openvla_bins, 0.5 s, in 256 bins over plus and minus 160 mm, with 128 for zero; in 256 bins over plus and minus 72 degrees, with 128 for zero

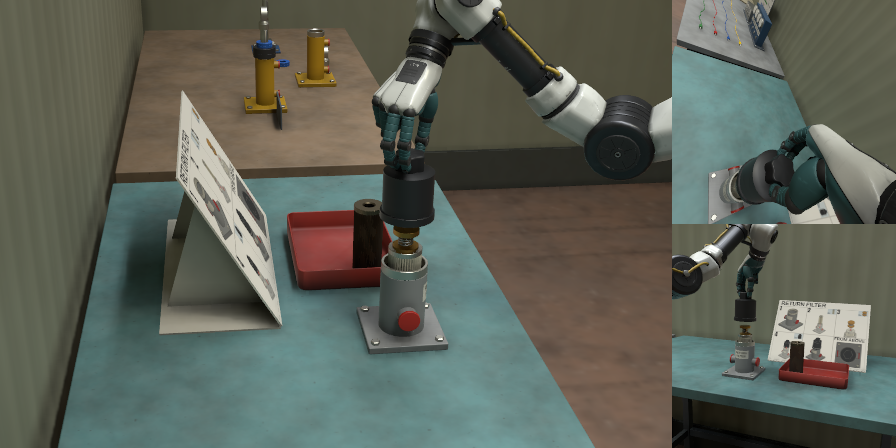R 107 -98 1342, -2 90 43, -56 35 -75, 38, tips 14 20 124, 24 73 125, 6 73 125, -10 43 56, -22 42 50. Base. Camera 783, 2 -90 -43

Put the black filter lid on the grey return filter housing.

127 158 143 128 128 128 60 128 128 128 128 128 128 128 128 128 128 128 128 128 128 128 128 128 128
